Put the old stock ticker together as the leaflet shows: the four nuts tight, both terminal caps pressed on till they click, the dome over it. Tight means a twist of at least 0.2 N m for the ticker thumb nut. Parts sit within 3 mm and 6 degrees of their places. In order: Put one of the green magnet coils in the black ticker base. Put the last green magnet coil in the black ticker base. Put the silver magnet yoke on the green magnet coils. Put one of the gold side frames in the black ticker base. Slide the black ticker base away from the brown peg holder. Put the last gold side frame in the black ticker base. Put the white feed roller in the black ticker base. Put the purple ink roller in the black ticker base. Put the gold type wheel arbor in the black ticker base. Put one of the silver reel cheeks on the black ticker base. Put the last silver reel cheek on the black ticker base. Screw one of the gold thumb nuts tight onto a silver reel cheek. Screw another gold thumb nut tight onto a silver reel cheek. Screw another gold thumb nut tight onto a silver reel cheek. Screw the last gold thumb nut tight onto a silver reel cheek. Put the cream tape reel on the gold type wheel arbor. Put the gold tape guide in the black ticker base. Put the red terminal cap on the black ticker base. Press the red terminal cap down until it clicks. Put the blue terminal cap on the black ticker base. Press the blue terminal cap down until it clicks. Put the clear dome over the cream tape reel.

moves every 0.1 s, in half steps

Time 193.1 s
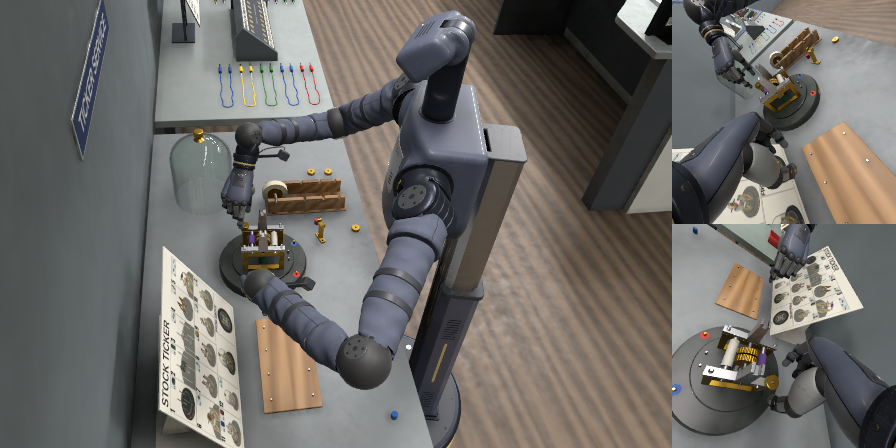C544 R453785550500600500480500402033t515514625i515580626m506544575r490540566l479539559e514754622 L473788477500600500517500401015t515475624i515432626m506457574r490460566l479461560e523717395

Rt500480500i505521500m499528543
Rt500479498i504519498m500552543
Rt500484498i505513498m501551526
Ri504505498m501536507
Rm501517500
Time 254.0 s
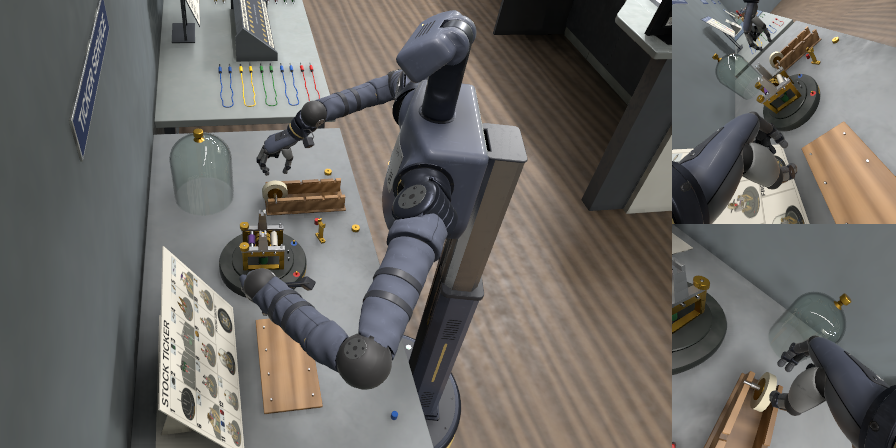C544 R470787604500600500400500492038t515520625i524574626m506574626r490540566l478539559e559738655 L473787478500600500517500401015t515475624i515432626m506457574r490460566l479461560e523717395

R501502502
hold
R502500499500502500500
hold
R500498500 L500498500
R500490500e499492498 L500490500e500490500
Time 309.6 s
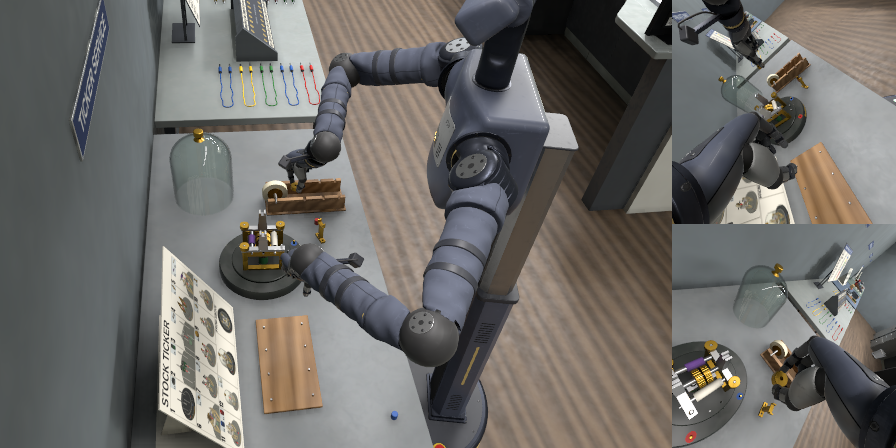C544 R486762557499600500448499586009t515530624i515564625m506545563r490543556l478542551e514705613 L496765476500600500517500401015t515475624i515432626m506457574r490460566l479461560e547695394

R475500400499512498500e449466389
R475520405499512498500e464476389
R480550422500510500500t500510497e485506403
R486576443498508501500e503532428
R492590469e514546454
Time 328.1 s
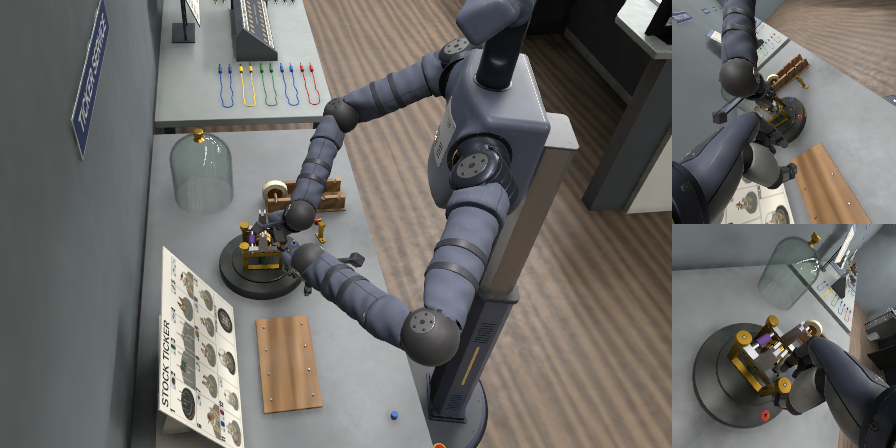C544 R476793532500600500458500591017t513523624i515567626m506544574r490540566l479539559e513719579 L497765476499600500517500401015t515475624i515432626m506457574r490460566l479461560e547695394

R539500484t503503500
R548498517t501501500
R537500539t499500500i499496499e503502544
R498500533i500494499e497492529
R460500514i500498500e493488503
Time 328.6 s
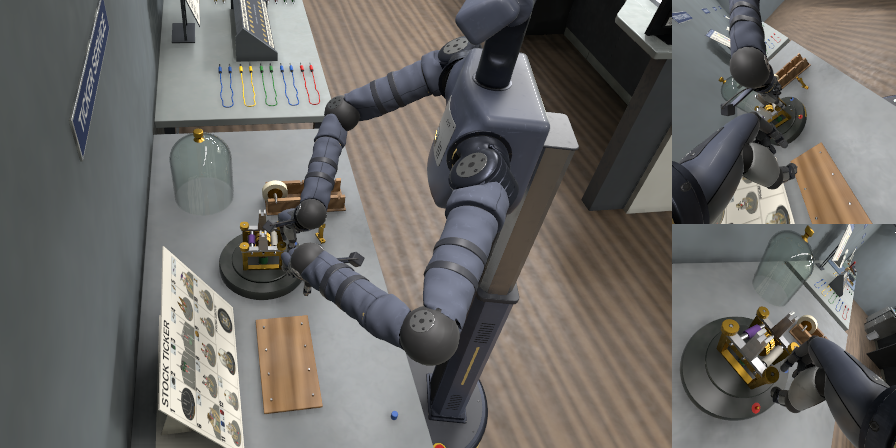C544 R482793535499600500458500591015t515526624i515568625m506544574r490540566l479539559e514720585 L497765476499600500517500401015t515475624i515432626m506457574r490460566l479461560e547694394

R453500484e493490473
R464500463
R499500466t508506500
R539500484
R545498516t501501500
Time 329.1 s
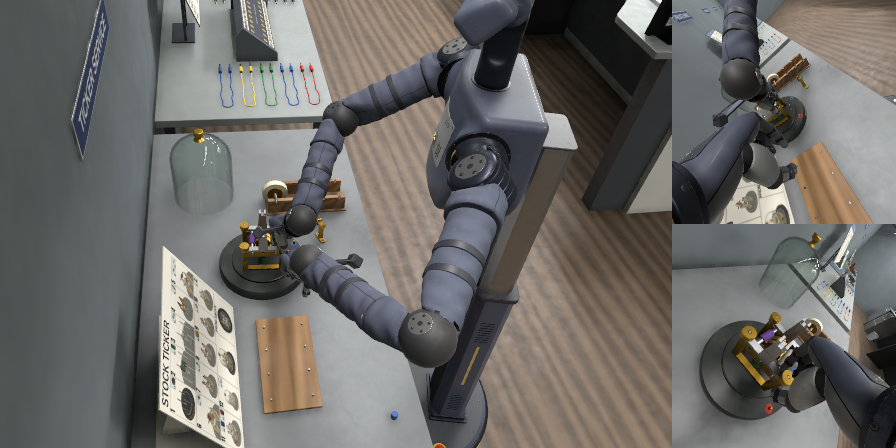C544 R479793530500600500458500591016t516526624i516571626m506544574r490540566l479539559e514719579 L496765476500600500517500401015t515475624i515432626m506457574r490460566l479461560e547694394

R541498537t499496500i499501499
R526488528t499493500i499503499
R506478510t500496500i500503500e491486514
R487472494t500491500i500508500
R478468489t500493500
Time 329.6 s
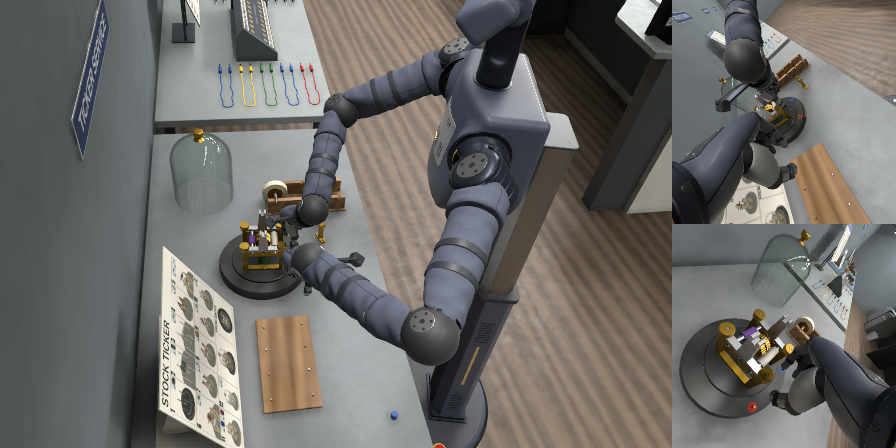C544 R484789535500600500458500591024t515520625i515574626m506544574r490540566l479539559e513718585 L497765476500600500517500401015t515475624i515432626m506457574r490460566l479461560e547695394

R478468489
R482472492
R490482496
hold
hold
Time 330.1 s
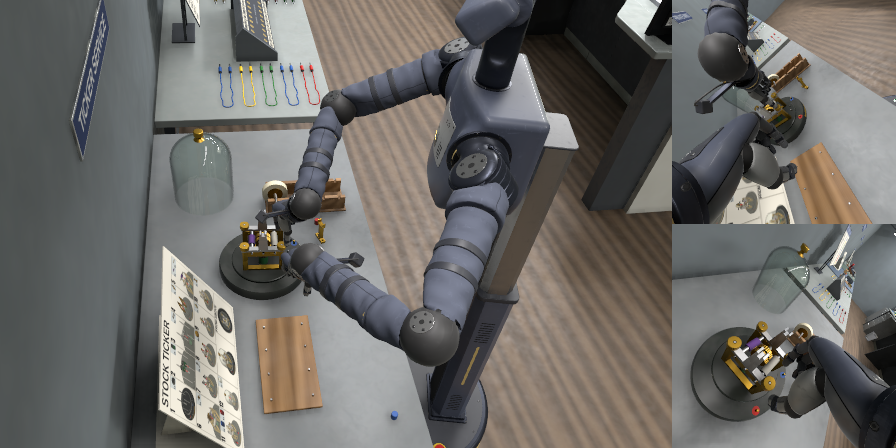C544 R480783533500600500459500591032t515514624i515580625m506544574r490540566l479539559e511715584 L497765476500600500517500401015t515475624i515432626m506457574r490460566l479461560e547695394

hold
hold
hold
R500500500
hold
hold
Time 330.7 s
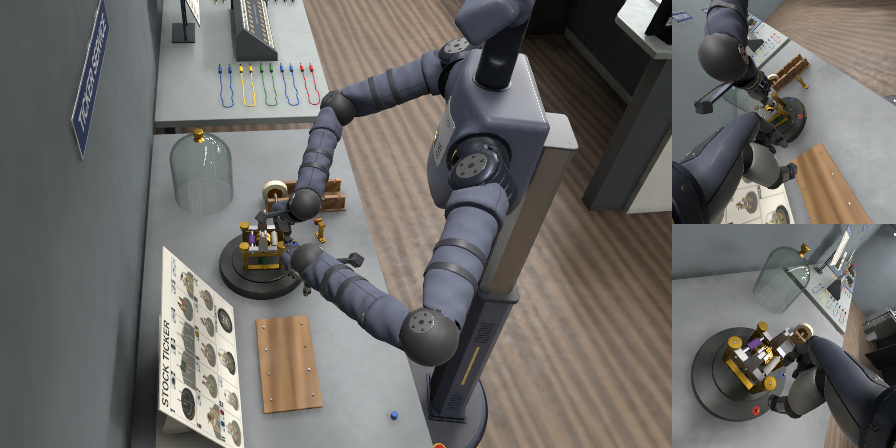C544 R480783532500600500458500591032t515514624i515580625m506544574r490540566l479539559e511715584 L497765476500600500517500401015t515475624i515432626m506457574r490460566l479461560e547695394

Rt500499500i500501500m500500501
Rt500494501i502508501m499501512
Rt500484501i505517501m498510532
Rt500478499i506519500m499539546
Rt500481498i506515499m501559537
Rt500489498i505510498m502544517
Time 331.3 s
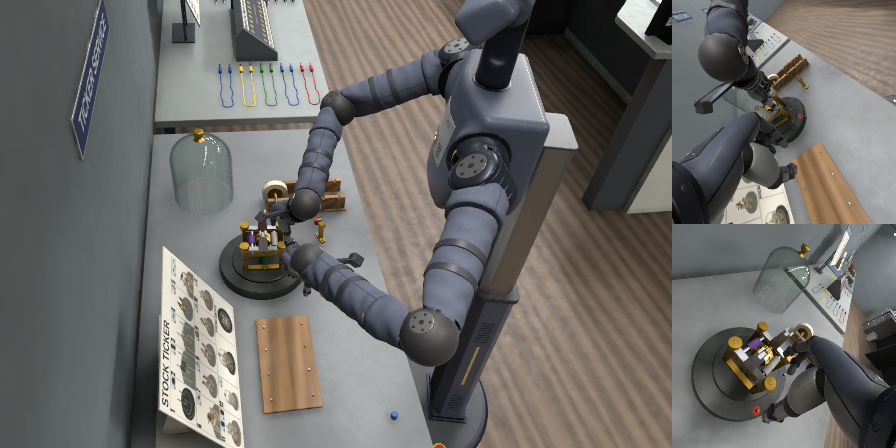C544 R480783532500600500458500591082t515492624i521601626m505579623r490540566l479539559e511715584 L497765476500600500517500401015t515475624i515432626m506457574r490460566l479461560e547695394

Rt500495499m502525502
Ri501503499m500510499
hold
R500500500500498500500t500508501i500491501m500489500
R500500500501492502500t500514501i500488501m500488500
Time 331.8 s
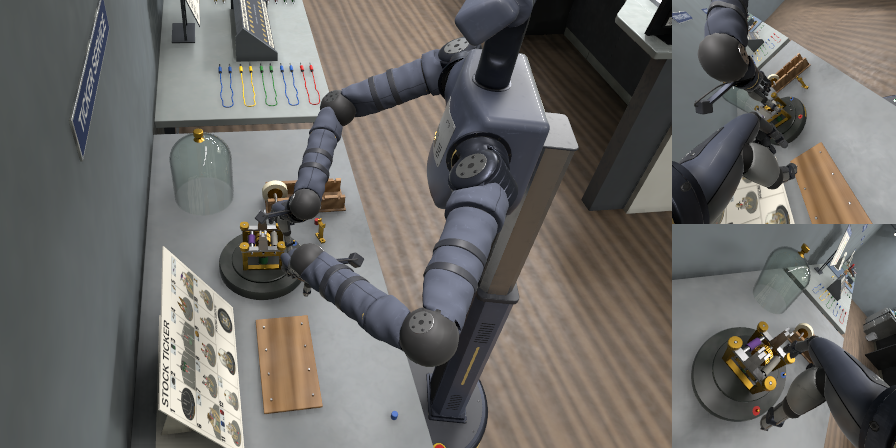C544 R480783532500600500458500591096t515488623i524606624m506605625r490540566l479539559e511715584 L496765476500600500517500401015t515475624i515432626m506457574r490460566l479461560e547695394

R500500500503488501500t500515501i500487500m500488500
R500500500503486501500t500513500i500489500m500488500
R500498500503486501500t500513500i500488500m500488500
R500498500501488502500t500514500i500488500m500488500
R502500499501488502500t500512500i500488500m500488500
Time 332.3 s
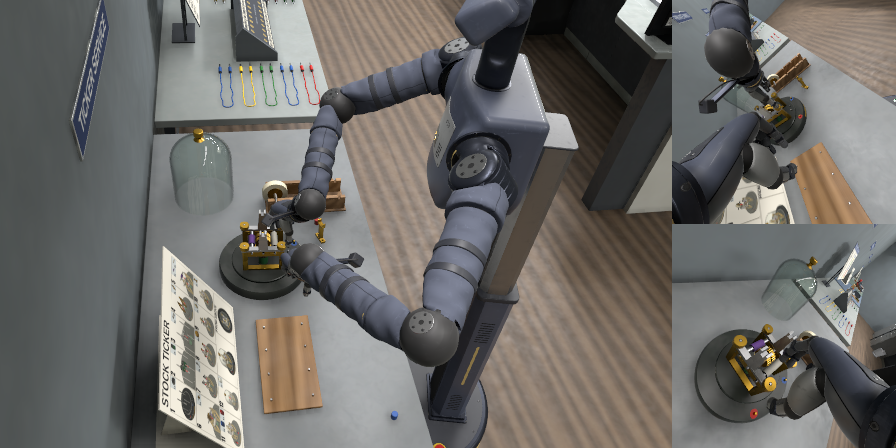C544 R479783532498600502447498585054t515513624i524582625m506581625r490540566l479539559e511714585 L496765476500600500517500401015t515475624i515432626m506457574r490460566l479461560e547695394

R502502499503486501500t500510500i500489500m500489500
R500500500503486501500t501505499i500496499m500497499
R500498500501486502500t500499500i500497500m500497500
R499500498501488502500t500502500i500498500m500498500
R500500500503488501500t501513498i499492499m500492498r500500498l500500499
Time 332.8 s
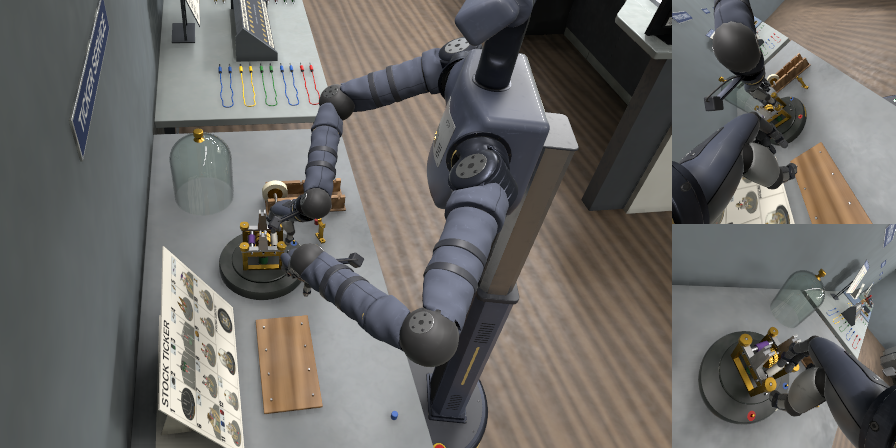C544 R479783532497600503437495577036t515520624i524572625m506572625r490540566l479539559e510713587 L497765476500600500517500401015t515475624i515432626m506457574r490460566l479461560e547695394

R500500500503486501500t500502500i500499500m500499500r500499500l500500501e495488504
R500500500501486502500t501510498i500495499m500495499r500500499l500500499
R500504500501488502500t499495501i501503501m500503501r500500501l500500501
R502510499502488499500
R502518499502490499500i500503501
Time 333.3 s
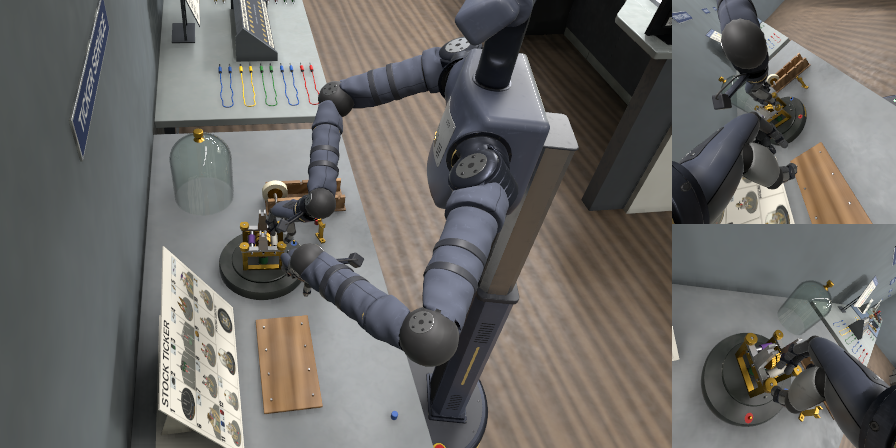C544 R479784532495600504428494569029t515526624i524570625m506569625r490540566l479539559e510711588 L497765476500600500517500401015t515475624i515432626m506457574r490460566l479461560e547694394

R500526500
R500528500
R500526500t500499500
R500522500
R500518500
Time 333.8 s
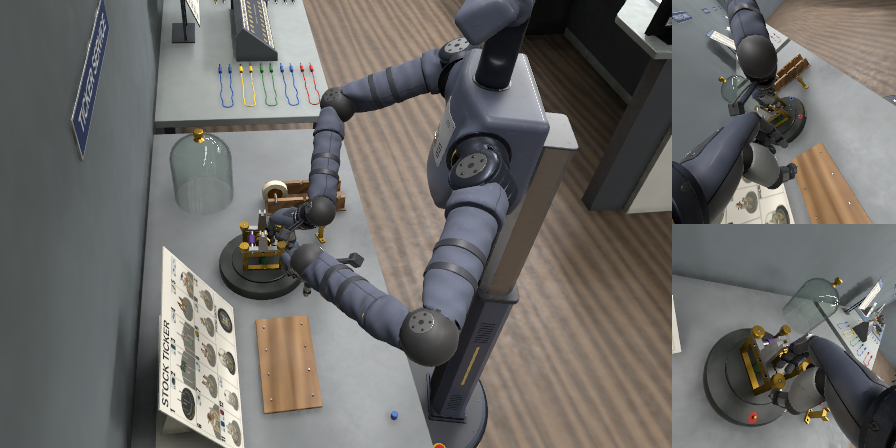C544 R479791532495600505426493567032t515523624i524571626m506570625r490540566l479539560e511715586 L496765476500600500517500401015t515475624i515432626m506457574r490460566l479461560e547694394

R500510500
R500504500
hold
hold
Rt500504500i500495499m500496500
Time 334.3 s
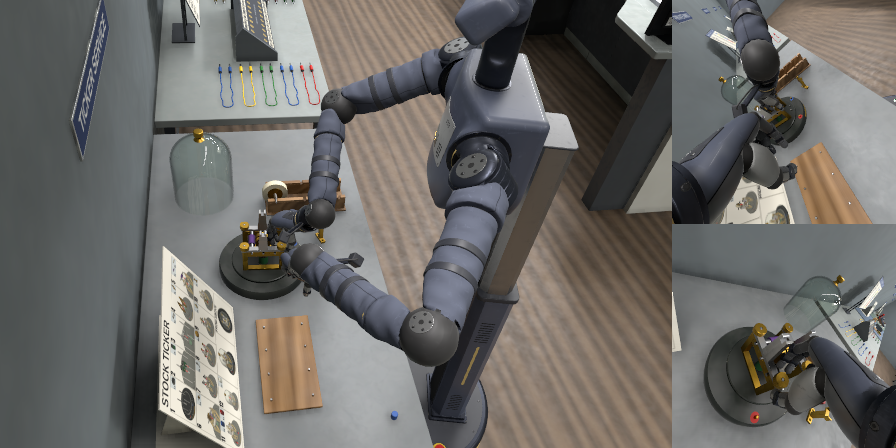C544 R479792532495600505426493567032t515523624i524570626m506570625r490540566l479539560e512716586 L496765476500600500517500401015t515475624i515432626m506457574r490460566l479461560e547694394

Rt500512500i500487499m500489500
Ri500488500m500489500
Rt500503500i500498500m500499500
Rt501510496i499500499m500496497r500500499l500500499
Rt503522491i498495496m500491494r500500497l501500497
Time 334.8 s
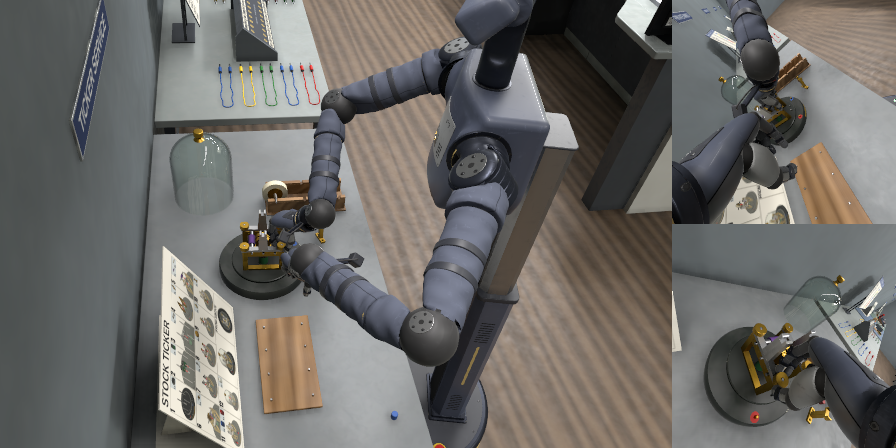C544 R479792532495600505426493567018t515530624i524562625m506565625r490540565l478539559e512716586 L497765476500600500517500401015t515475624i515432626m506457574r490460566l479461560e547694394

Rt502520492
Rt502521493i499491497m499488495r500500497l501501497
R499498503501502502500t503523492i499490497m499486495r500500497l501500498
R499498503499514503500t503521493i499491498m499487496l500500498e499500492
R501498502498528501500t502521493i499493498m500488496r500500497l500500498
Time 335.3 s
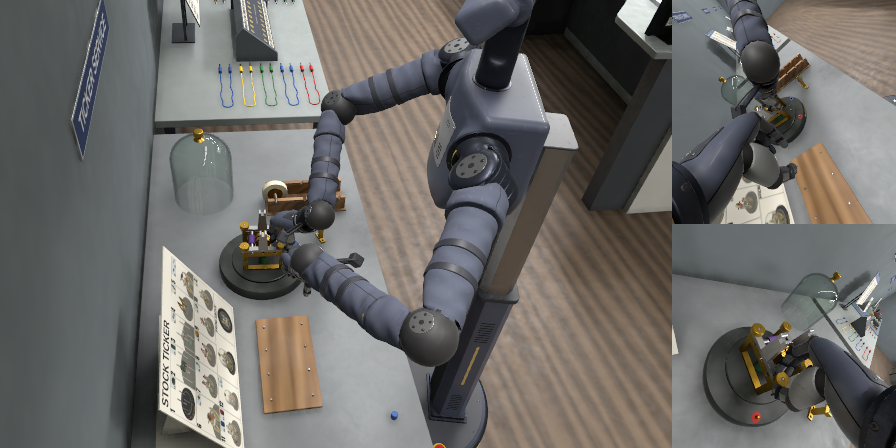C544 R479792532495600505431493572016t515530624i524560624m506564625r490540561l479540555e512716585 L497765476500600500517500401015t515475624i515432626m506457574r490460566l479461560e547695394

R501498504498534501500t503524491i498492497m500487495l500500498
R501498504499536503500t504527490i498490497m500485494r500501497l500501498
R501498504499536503500t505530488i498489496m499484493l500501498
R502498506498536501500l500501498
R504498505498536501500r499501499
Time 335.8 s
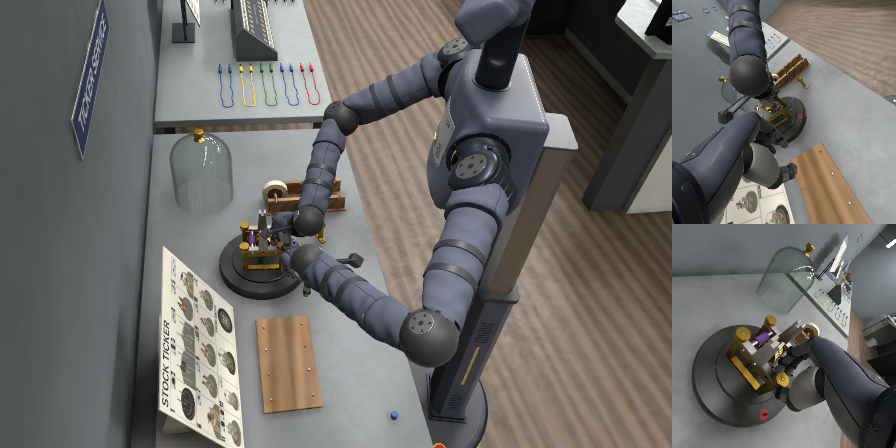C544 R479792532495600505459494591016t513531624i524560624m506564625r490541557l478541552e514720580 L496765476500600500517500401015t515475624i515432626m506457574r490460566l479461560e547695394

R504500505499534503500l500501499
R504500505499534503500e515520483
R505498507498534501500t507530488i497489496r500501499
R507500506498522501500
R507500506500508500500
